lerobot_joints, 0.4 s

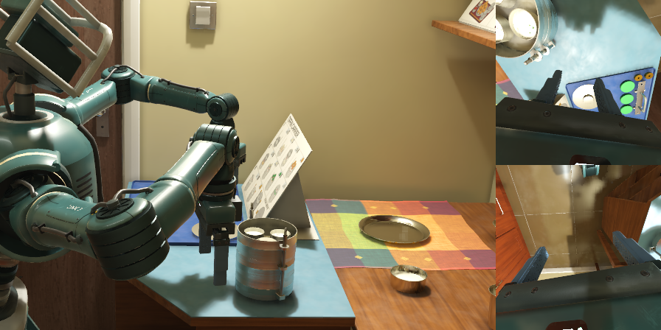R joints 121 68 -101 128 -70 97 -120, 332 -259 275, 1 1 -100, 0 100 1, 110. L joints 109 54 -107 100 100 -86 98, 469 270 208, 1 -1 -100, -80 60 -1, 55. Torso joints 377. Base. Camera 91 -1306 797, 26 92 -31, 97 -26 5
{"right_j1.pos": 121.4, "right_j2.pos": 67.9, "right_j3.pos": -101.1, "right_j4.pos": 127.9, "right_j5.pos": -69.7, "right_j6.pos": 96.5, "right_j7.pos": -119.9, "right_grip.pos": 100, "left_j1.pos": 108.6, "left_j2.pos": 53.7, "left_j3.pos": -106.7, "left_j4.pos": 100.2, "left_j5.pos": 100.5, "left_j6.pos": -86.0, "left_j7.pos": 97.9, "left_grip.pos": 50, "t1.pos": 376.9, "forward.pos": 0.0, "left.pos": 0.0, "turn_left.pos": 0.0}

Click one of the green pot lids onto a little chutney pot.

{"right_j1.pos": 121.4, "right_j2.pos": 67.9, "right_j3.pos": -101.1, "right_j4.pos": 127.9, "right_j5.pos": -69.8, "right_j6.pos": 96.5, "right_j7.pos": -119.9, "right_grip.pos": 100, "left_j1.pos": 105.7, "left_j2.pos": 69.5, "left_j3.pos": -108.1, "left_j4.pos": 104.9, "left_j5.pos": 94.4, "left_j6.pos": -85.1, "left_j7.pos": 80.6, "left_grip.pos": 50, "t1.pos": 376.9, "forward.pos": -0.1, "left.pos": 0.2, "turn_left.pos": 0.0}
